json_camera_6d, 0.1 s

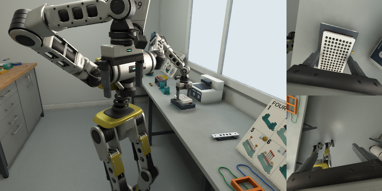R -54 -22 545, 0 94 35, -67 26 -70, 110. L 300 14 1442, 0 94 35, 93 -13 36, 82. Base. Camera 604, 0 -94 -35
{"right": {"position": [-0.054, -0.022, 0.545], "rotation": [0.747, 0.235, -0.622, -0.665, 0.264, -0.698], "gripper": 0.110}, "left": {"position": [0.300, 0.014, 1.442], "rotation": [-0.380, -0.325, 0.866, 0.925, -0.131, 0.356], "gripper": 0.082}, "base": [0.000, 0.000, 0.000]}

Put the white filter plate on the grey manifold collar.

{"right": {"position": [-0.054, -0.022, 0.545], "rotation": [0.747, 0.235, -0.622, -0.665, 0.264, -0.698], "gripper": 0.110}, "left": {"position": [0.300, 0.018, 1.443], "rotation": [-0.380, -0.325, 0.866, 0.925, -0.131, 0.357], "gripper": 0.077}, "base": [0.000, 0.000, 0.000]}
